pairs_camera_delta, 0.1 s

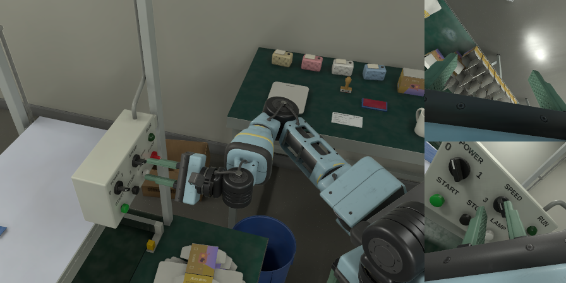R -142 66 974, -96 -19 21, 16 -98 -14, 28. L 216 268 602, 0 75 66, 47 58 -66, 110. Camera 1949, 0 -75 -66

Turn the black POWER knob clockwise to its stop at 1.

R: position x=-9 y=+30 z=-35 rotation rx=-5.0 ry=-1.0 rz=+1.1 | L: position x=-1 y=+0 z=+0 rotation rx=+0.0 ry=+0.0 rz=+0.0
